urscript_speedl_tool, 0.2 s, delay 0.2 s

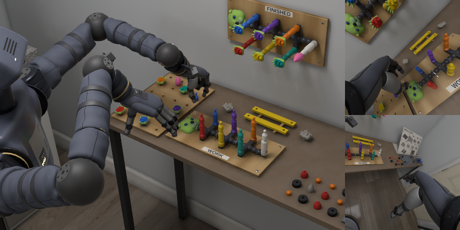R -117 881 1168, 0 100 0, 100 0 5, 96, tips 15 -12 123, 21 106 124, 4 106 125, -13 107 122, -28 104 102. L 16 1065 1578, 0 100 -1, -76 0 -65, 15, tips 15 -26 124, 16 -69 125, 6 -44 73, -10 -40 65, -22 -40 59. Base. Camera 1205, -4 58 81, 100 7 0

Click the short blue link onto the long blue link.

speedl(in_tool([0.000, 0.000, 0.000, 0.00, 0.00, 0.00]), a=5) # right
rq_move(0) # right
set_thumb([0.000, 0.000, 0.000]) # right
set_index([0.000, 0.000, 0.000]) # right
set_middle([0.000, 0.000, 0.000]) # right
set_ring([0.000, 0.000, 0.000]) # right
set_little([0.000, 0.000, 0.000]) # right
speedl(in_tool([-0.193, -0.105, -0.001, -0.01, 0.00, 0.70]), a=5) # left
rq_move(213) # left
set_thumb([0.000, 0.000, 0.000]) # left
set_index([0.000, 0.000, 0.000]) # left
set_middle([0.000, 0.000, 0.000]) # left
set_ring([0.000, 0.000, 0.000]) # left
set_little([0.000, 0.000, 0.000]) # left
set_base([0.000, 0.000, 0.00])
